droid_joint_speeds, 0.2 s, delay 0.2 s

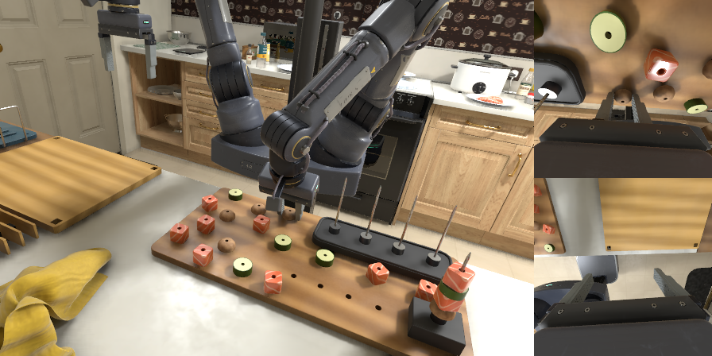R joints -18 -7 -23 103 -23 83 -2, 331 -339 261, 0 0 -100, 0 -100 0, 110. L joints -9 46 7 98 -19 68 28, 386 104 31, -41 2 -91, -6 -100 0, 32. Torso joints 521. Base. Camera 976 228 421, -85 -26 -46, -34 94 9

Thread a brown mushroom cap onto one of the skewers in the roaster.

[0.00, 0.00, 0.00, -0.01, 0.00, 0.01, 0.00, 0.00, -0.03, -0.38, 0.10, -0.09, 0.09, 0.47, -0.03, 0.72, -0.002, 0.000, 0.000, 0.00]
